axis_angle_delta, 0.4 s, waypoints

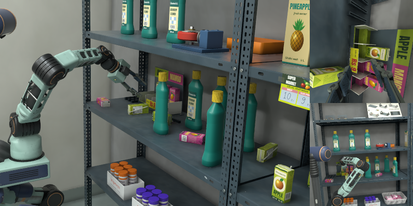R 575 -22 115, 78 6 -62, 57 35 75, 53. Base. Camera -351 -1632 532, 52 82 -25, 85 -53 3

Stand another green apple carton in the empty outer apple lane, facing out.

position: -2.3 -1.2 -0.9; rotation: -0.82 0.14 0.56 25.7
